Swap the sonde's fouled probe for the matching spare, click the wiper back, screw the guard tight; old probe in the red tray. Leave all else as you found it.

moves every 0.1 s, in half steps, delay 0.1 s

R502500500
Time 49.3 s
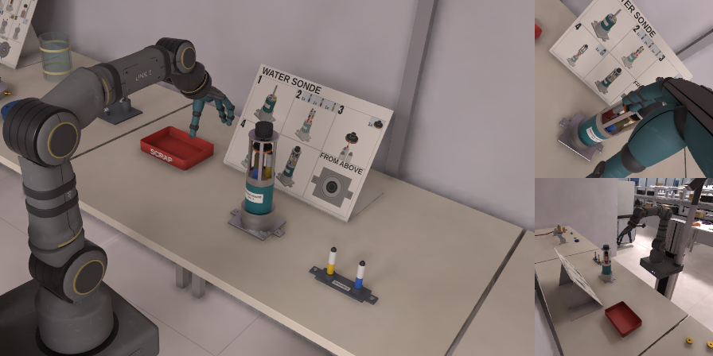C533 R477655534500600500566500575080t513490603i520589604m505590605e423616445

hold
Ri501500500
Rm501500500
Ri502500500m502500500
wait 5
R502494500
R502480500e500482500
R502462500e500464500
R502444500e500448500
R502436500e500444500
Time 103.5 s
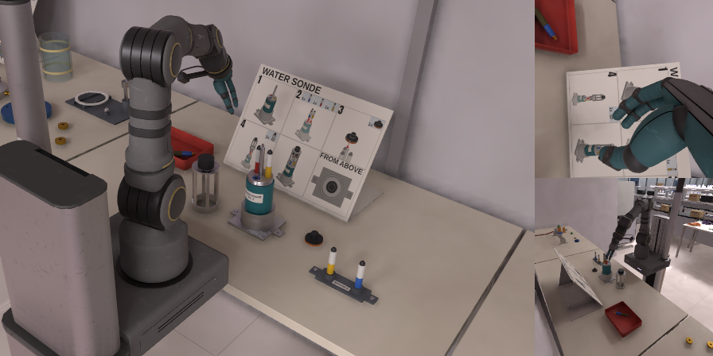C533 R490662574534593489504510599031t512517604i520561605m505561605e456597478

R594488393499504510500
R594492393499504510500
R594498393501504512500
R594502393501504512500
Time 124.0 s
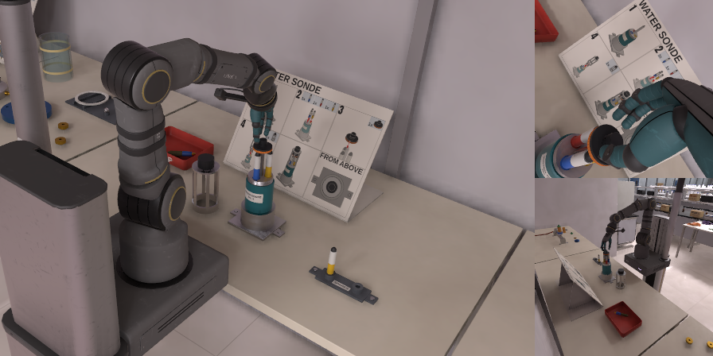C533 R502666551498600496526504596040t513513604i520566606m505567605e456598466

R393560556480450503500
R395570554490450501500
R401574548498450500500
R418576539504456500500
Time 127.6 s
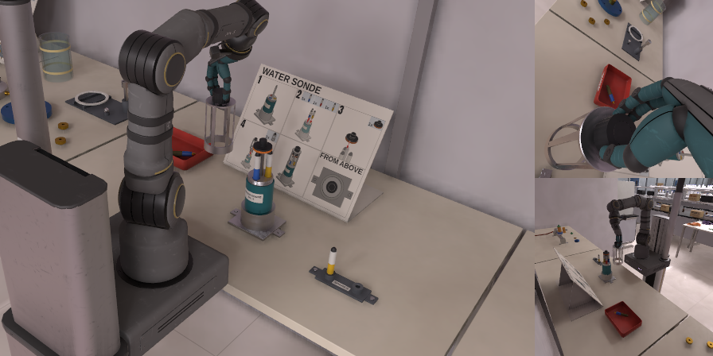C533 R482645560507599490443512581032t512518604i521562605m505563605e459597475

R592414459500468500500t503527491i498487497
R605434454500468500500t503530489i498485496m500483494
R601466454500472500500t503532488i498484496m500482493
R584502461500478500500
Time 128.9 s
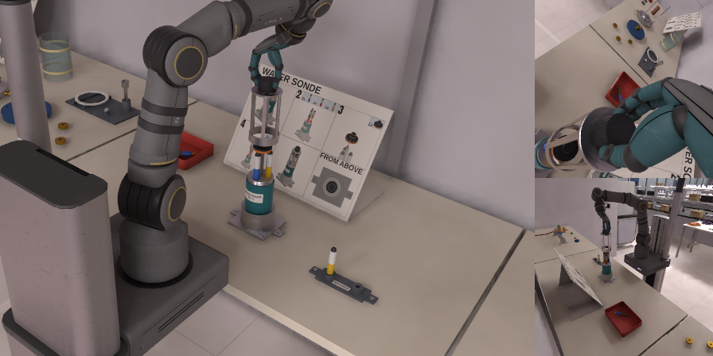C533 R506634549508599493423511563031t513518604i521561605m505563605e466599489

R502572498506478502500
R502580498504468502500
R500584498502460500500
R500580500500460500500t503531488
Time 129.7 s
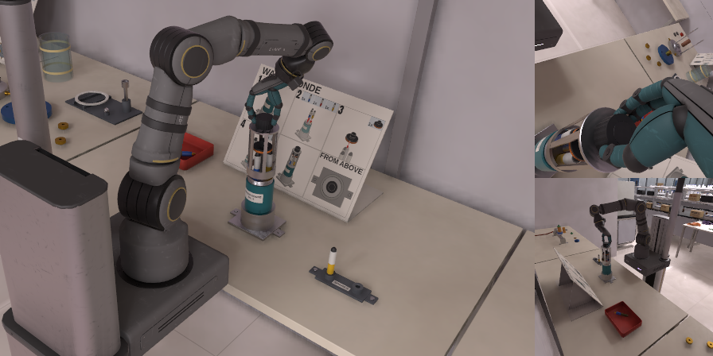C533 R507658549508600498408508537031t513518604i520562605m504563605e468601494

R500516500
R500506500
hold
hold
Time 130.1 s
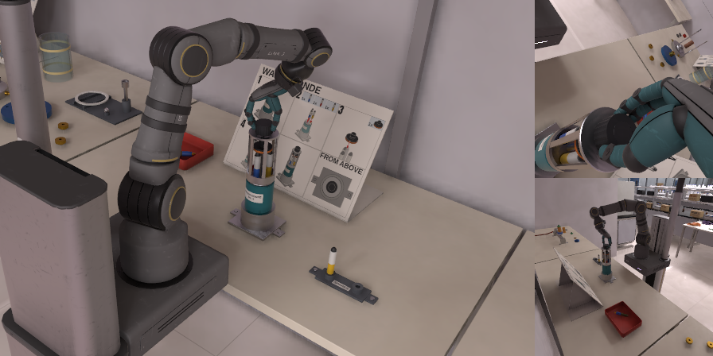C533 R507659549508600498407508537031t513518604i520562605m504563605e468601494

R502500502500524500500
R502500502500550500500
R502502502500584500500
R502502502500608500500
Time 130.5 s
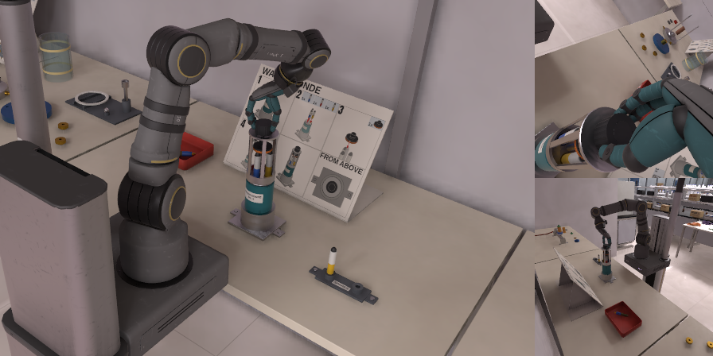C533 R506659549508600496418509557031t513518604i520562605m504563605e466599490

R502502502500624500500t501531488i499484496
R502502502500630500500
R502502502500632500500
R504502502502632500500
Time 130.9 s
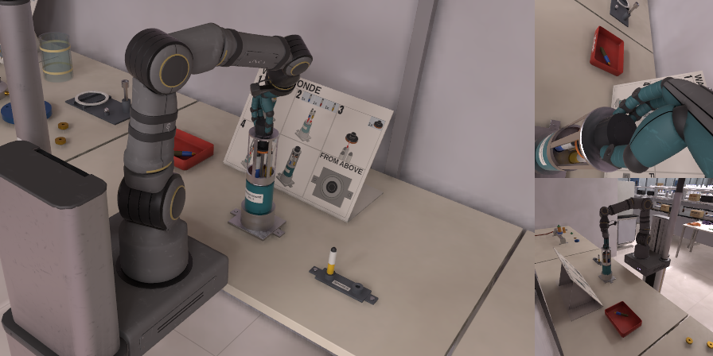C533 R506660549503600491477510597031t511518604i521561605m504563605e460597473

R504500500502632498500
R504500500500632498500
R504502500500632498500t504529489i497485496
R504502500500632500500
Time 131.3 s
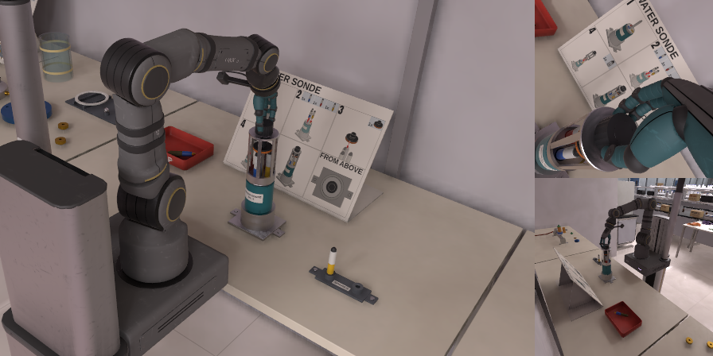C533 R506660549497600491550509586031t511519604i521562605m505563605e452598466

R504502498500634500500
R506502498500634500500
R504502498498634498500t504531488i498483496m500481493
R504502496498634498500
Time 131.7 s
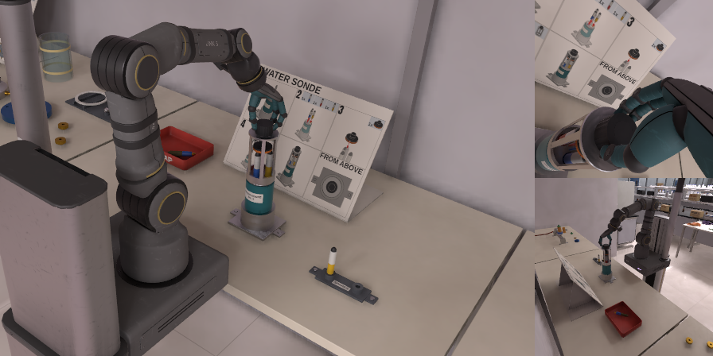C533 R506660550492600496595509528031t512519604i520562605m504563605e450598472

R504502496498634500500
R504502496498634500500
R502502496498634500500
R502502496498634500500
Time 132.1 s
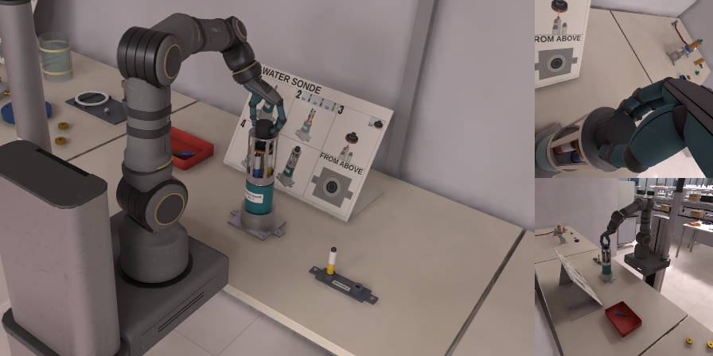C533 R507660550492600503589509454031t513519604i520562605m504563605e460598485

R500502496498634502500
R500502496498634502500
R500502496498634504500t502531489i498484496
R498502496498628502500
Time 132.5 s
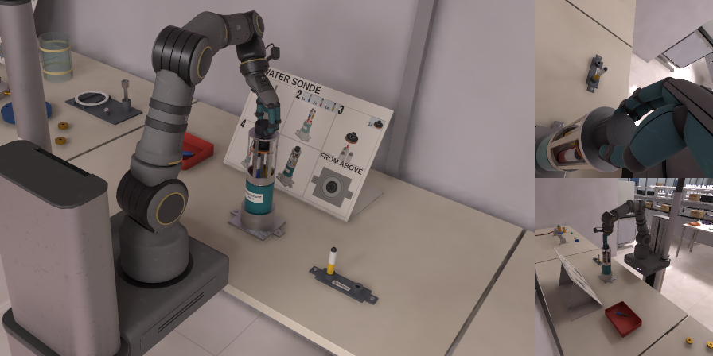C533 R507660550496600508541509409031t513519604i520562605m504563605e468601494

R498500496498592502500
R498500498t502529489i498485496m500483494
Rt502528491i498486497m501484495
Rt501527491i498487497m501485495
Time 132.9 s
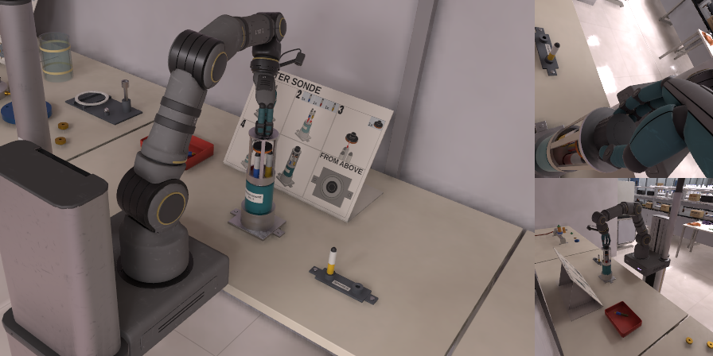C533 R507660549500600509493509401031t512518604i520561605m505563605e474605500

Rt502529490i498486497m500484495
hold
R500498500500500500500
hold
hold
hold
R500498500500500500500
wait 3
R500502500500500502500t501521494i499490497m500488496
R498504500500500504500t500506499i500497499m500496499
Rt500499500i500501500m500501500
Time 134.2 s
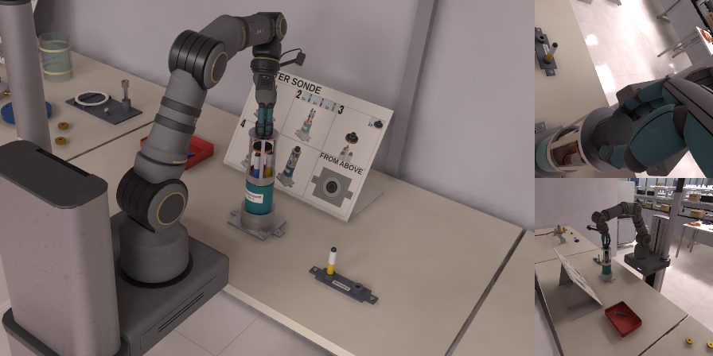C533 R507660549500600509492509401032t512518604i521562605m506563605e475605501

R500502500500492502500t500499500i499501500m500501500
R500500498504456498500t500499500i499502500m500502500
R500496498506416496500t500498500i500502500m500502500
R500494498506384496500t500493500i500506500m500506500
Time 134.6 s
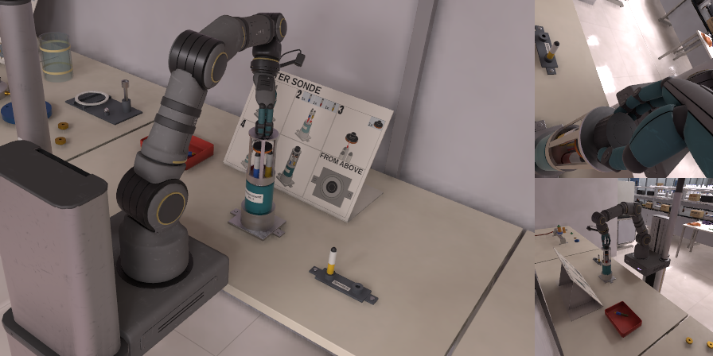C533 R507660549498600510504510401037t513515604i520564605m506565605e472603498

R500496498504370498500t500492500i500507500m500507500
R502498500502366500500t500495500i500504500m500504500
R502498500500366500500m500500499
R502498502500364500500t500501500m500498500
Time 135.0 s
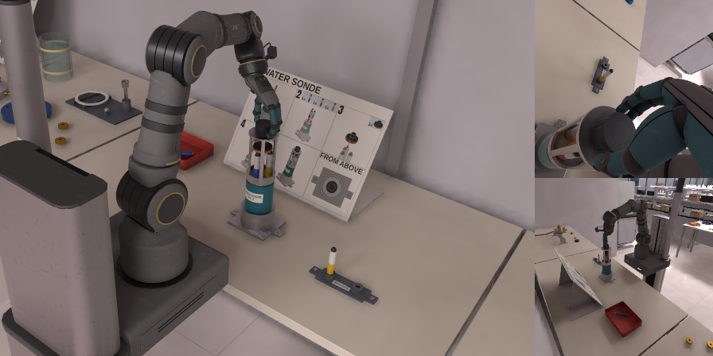C533 R507660549493599510563512423050t513508604i520570605m506571605e465599490

R502498500500364498500m500499500
R502498500500366498500
R502498500500366498500
R500500502500366500500
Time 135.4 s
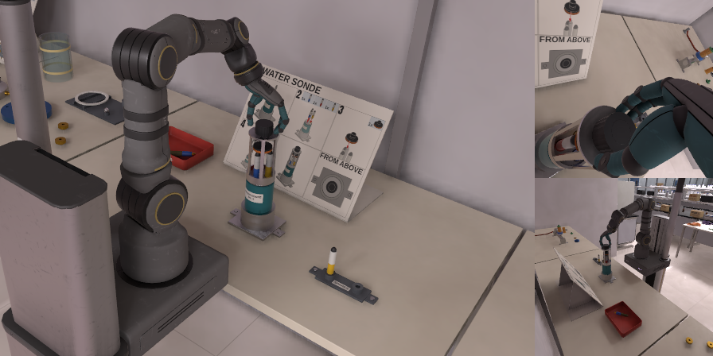C533 R506660549488599500599512499048t513509604i520570605m506570605e452597475

R502498502500364500500
R502498502502366500500
R502498500502366500500
R502500500502366500500
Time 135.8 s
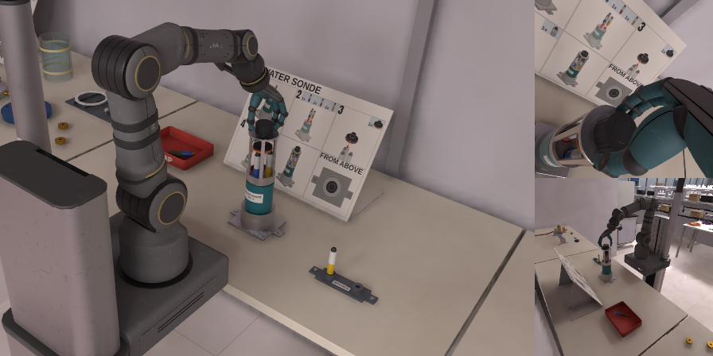C533 R506660549490599492578512562048t513509604i520570605m506570605e450598469

R502500502502364500500
R502500502502364500500
R502498502502364500500
R502498502502364500500
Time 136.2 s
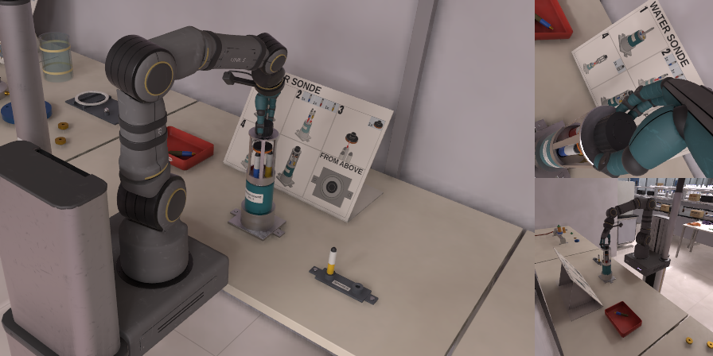C533 R506660549499599488503512599048t513509604i520570605m506570605e458597472

R500498502502364500500
R500500500500362500500
R500500500500362502500
R502502498500364502500
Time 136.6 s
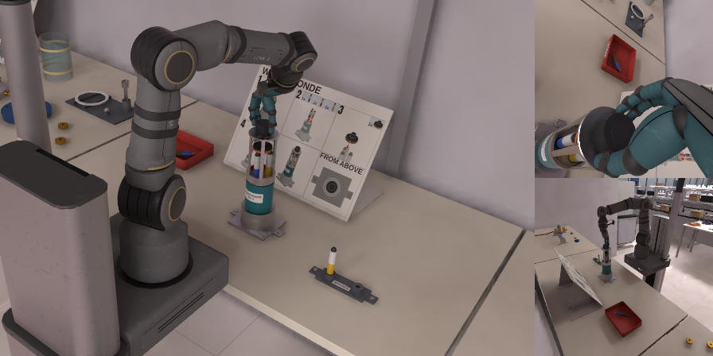C533 R506659549508599491439512579048t513509604i520570605m506570605e463598483

R502502498500366502500
R502502498500366500500
R500500498498372500500
R500500500498408502500
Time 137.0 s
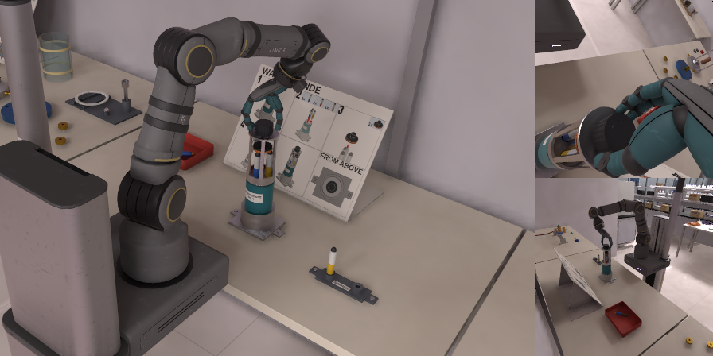C533 R507659549512599499402512513048t513509604i520570605m506570605e470602497

R500500500498450502500
R502500500
hold
hold
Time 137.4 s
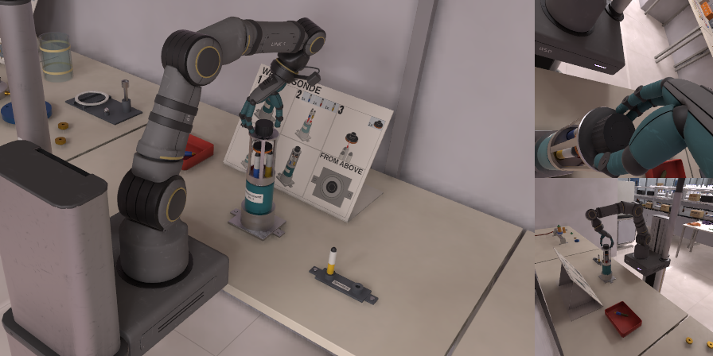C533 R507659549511599502404511473048t513509604i520570605m506570605e472605502

hold
Rt500506500i500495500m500494500
Rt500511500i500489500m500489500
Rt500508500i500491500m500492500
Rt501510498i499496499m500496498
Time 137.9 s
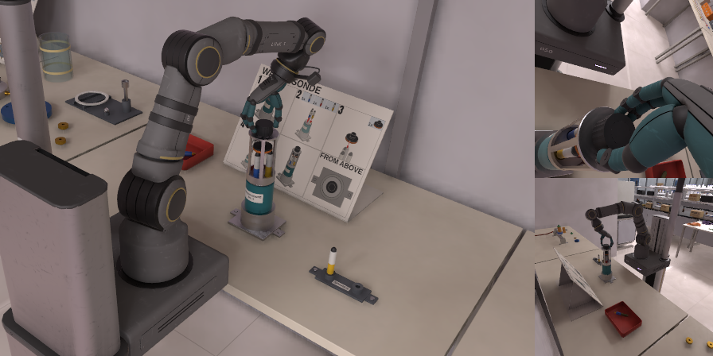C533 R507660549511599502404511473036t513515605i520563606m506564606e472605502

Rt502526492i498490497m499489495
Rt503531490i498487497m499486495
R500498500502524500500t503529490
R500500500502564498500t503530489i499484496m500483495
R500500500502604498500
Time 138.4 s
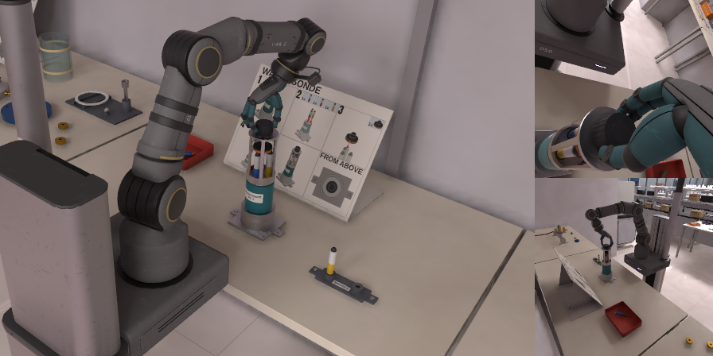C533 R507660549511599502404511475032t513518604i520562605m505563604e472604502

R500500500500626500500
R500500500500634500500
R502500502500634502500t504534487i497484496m500482494
R502500500500634500500t505537484i497482495m499481493
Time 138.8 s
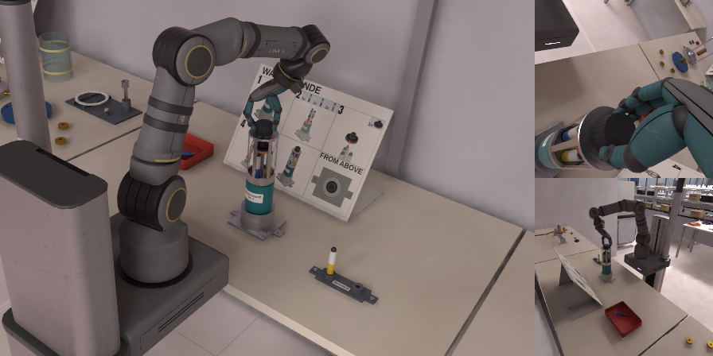C533 R507660549511599494412512546032t512518604i521561605m505563605e467600490

R502500500500636500500t505539482i497481494m499479492
R502500500500636500500t505538483i497481495m499480493
R502500500502636500500t505537484i497482495
R504500500500634498500t505534486i497483496m500481494
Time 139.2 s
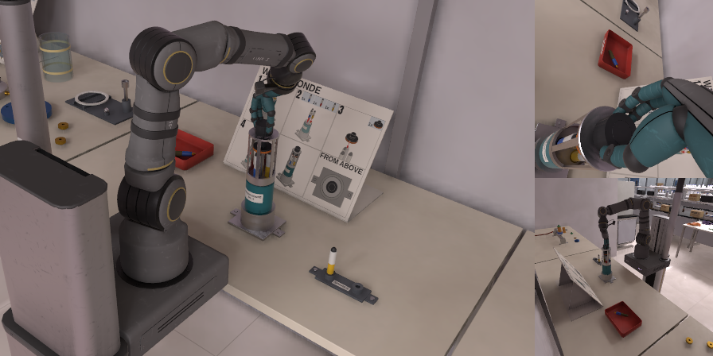C533 R506660549503599488471512595031t512518604i521561605m504563605e460597475

R504500500500634498500t504532488i497484496m501483494
R504500500500634498500t504529490i497485497m501484495
R502500500500634498500t503527490i498486496m500485495
R502500498500634498500t503526492i498486497
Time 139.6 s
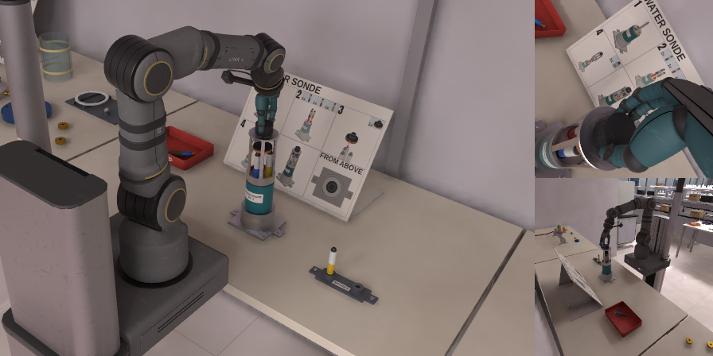C533 R506660549494599489545512588032t512518604i520562605m505563605e452598468

R502500498500636498500t503525492m500486496
R504500498498636498500t503526491m500485495
R504500498498636498500t503527491
R502500498498636500500t504531488i497483495m500483494
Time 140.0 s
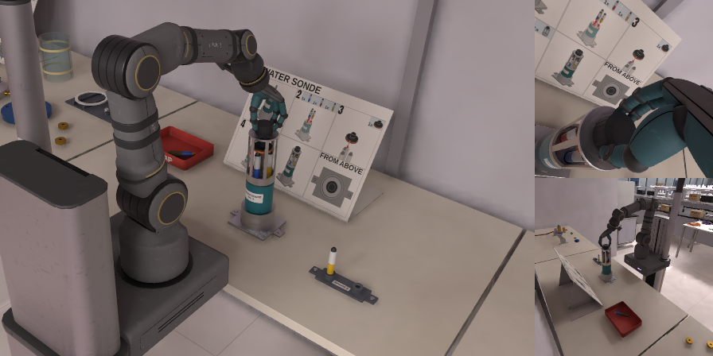C533 R506660549489599496591512540032t513518604i521562605m505563605e450598471

R502500496498636500500t504534486i497481495m500481493
R502500496500636500500t504535485
R502500496498636500500m499481493
R500500498498636500500
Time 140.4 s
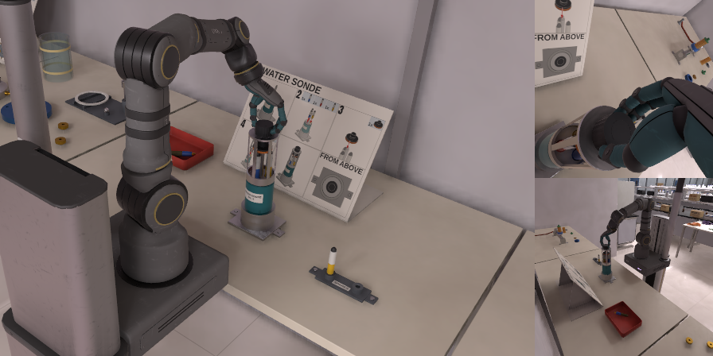C533 R506660549489599506589512456032t513518604i521562605m505563605e460598485

R500500498498636500500t503534486i497482495m500482494
R500500496500634500500t503532487i497483495m500483494
R500500498500634500500t502531489i498484496m500484495
R500500498500610500500t502527491i498486497m500486496
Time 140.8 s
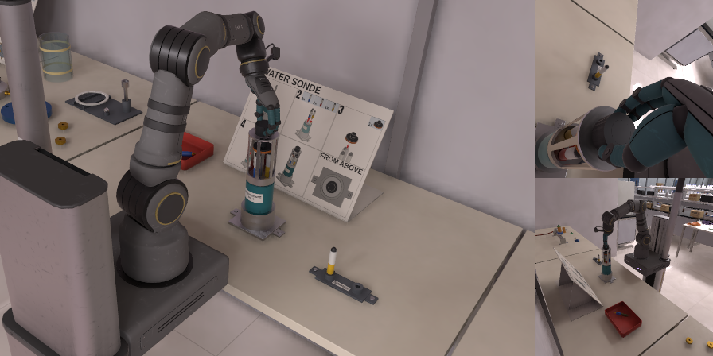C533 R507660549496599511532512406032t513518604i520562605m505562605e471602496

R500500498498570500500t501521494i498489498m501489497
Rt501523493m500488497
Rt501519495i498491498m500490497
Rt501521494i498490498m500489497
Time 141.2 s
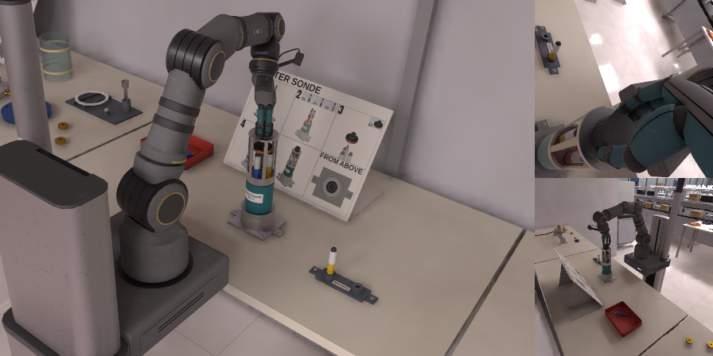C533 R507660549501599511492511401032t513517604i520562605m505563605e474604499

Rt502528491i498486497m500486496
Rt502525493i498488498m500488497
Rt501508498i499496499m500496499
R500500498502500500500t500499500i500501500m500501500
Rt500499500i500502500m500502500
R500500500502492500500t500499500i500502500m500502500
R502498500500456500500t500499500i500503500m500503500
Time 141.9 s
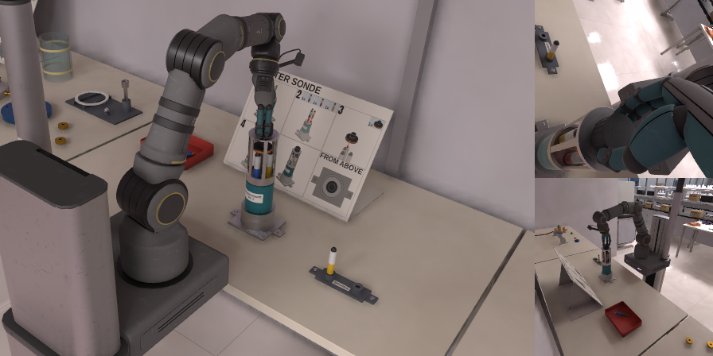C533 R507660549501599511492511401037t513514604i520563605m505564605e473604499

R502498500500416500500t500494500i500506500m500505500
R502498500500384500500t500493500i500506500m500505500
R502498500500370500500t500495500i500503500m500503500
R502498500500366500500t500499500
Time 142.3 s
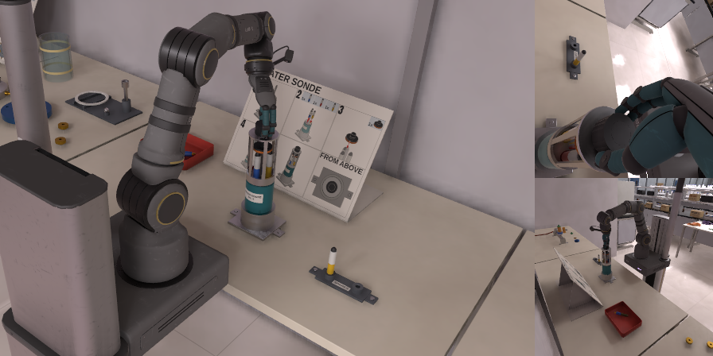C533 R507660549495599511538512408047t513509604i520569605m505569605e468600493

R502498500500366500500
R502498500500366498500
R502498502500366498500
R502498502500366498500
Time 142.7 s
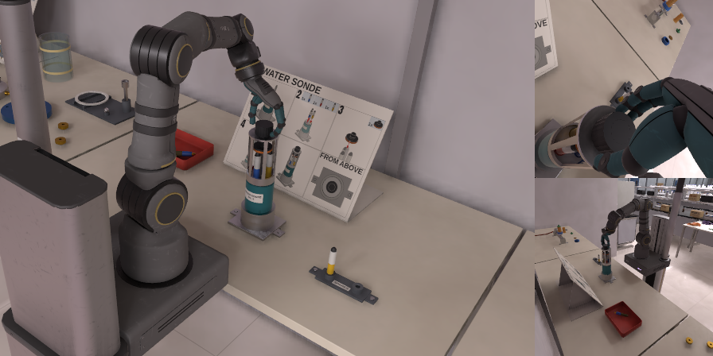C533 R507660549489599505591512461048t513509604i520569605m505570605e457597481

R500498502500364500500
R500500500500364500500
R502498500500364500500
R502498500502366500500
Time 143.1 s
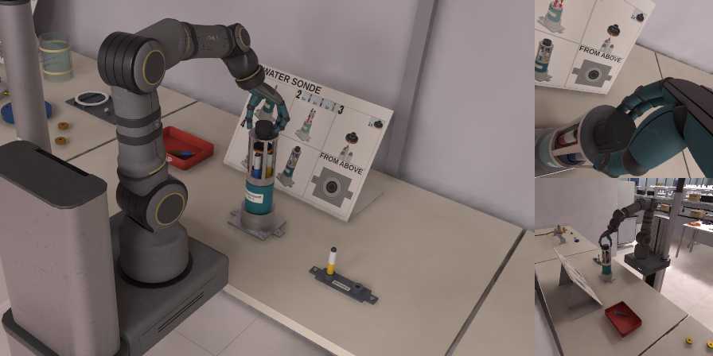C533 R506660549488599496595512528048t513509604i520569605m505570605e450598473

R504498502502366500500
R502500502502366500500
R502500502502364500500
R502500502502364500500
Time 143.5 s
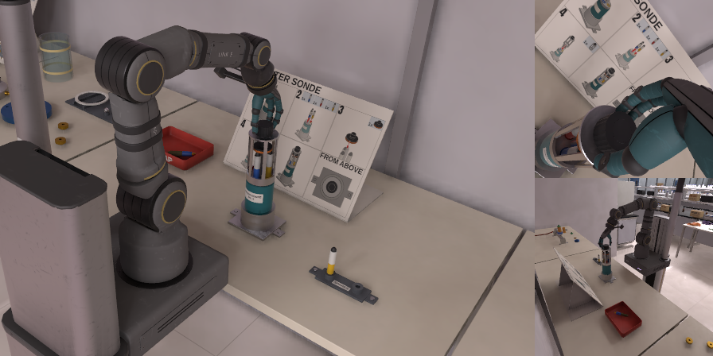C533 R506660549494599489549512586048t513509604i520569605m505570605e453598468

R502498502502364500500
R502498502502364500500
R500500500502364500500
R500500500500364500500
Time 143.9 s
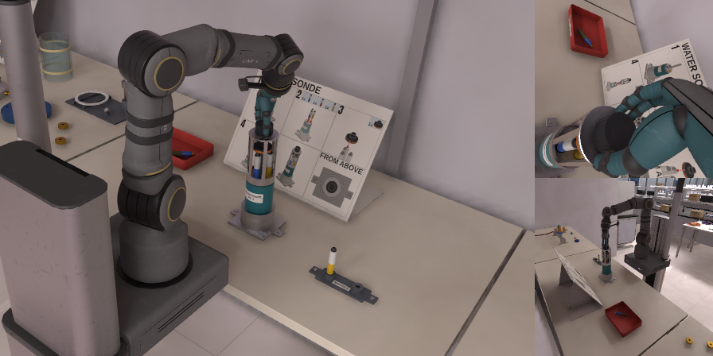C533 R506660549504599489465512593048t513509604i520569605m505570605e462598479

R500500498500364500500
R502500498500364502500
R502500498500364502500
R502502500500364502500
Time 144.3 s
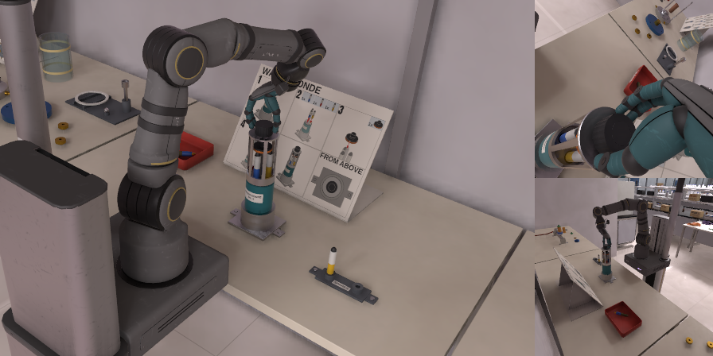C533 R506660549511599495410512541048t513509604i520569605m505570605e468601494

R502502500500372502500
R500500500500410502500
R502500500498452500500
hold
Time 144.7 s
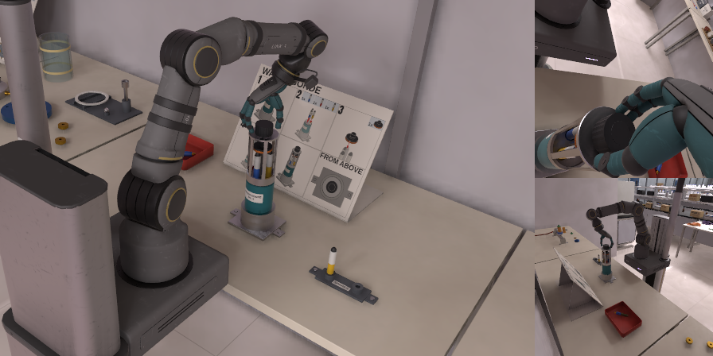C533 R506660549511599503403511477048t513509604i520569605m505570605e472604502

hold
R500500500500500500500
hold
Rt500506500i500494500m500494500
R502498498t500512500i500489500m500489500
